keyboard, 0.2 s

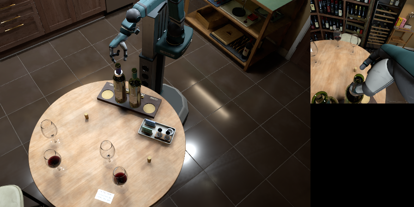R -145 1080 1053, 16 88 -45, -95 2 -30, 25, tips 15 19 124, 15 75 125, 7 43 74. Base. Camera 1451, 4 81 58, 100 -4 0

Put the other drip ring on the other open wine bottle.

> d29 r10 s32 q4 l1
